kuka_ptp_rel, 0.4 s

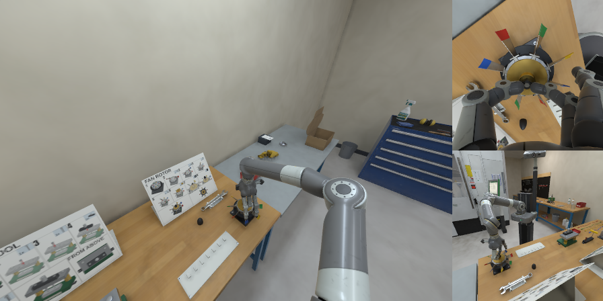R joints 24 69 71 88 138 -86 56, 647 183 113, 0 0 -100, -90 -44 0, 11, tips 0 -19 159, 30 94 176, 0 15 161, -30 95 176. Torso joints 839. Base. Camera 28 174 869, 82 17 -54, 20 -98 0

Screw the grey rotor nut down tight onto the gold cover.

PTP_REL {A1 -0.52, A2 -1.42, A3 -1.70, A4 0.23, A5 0.66, A6 1.86, A7 9.77}
GRIP(0.0)
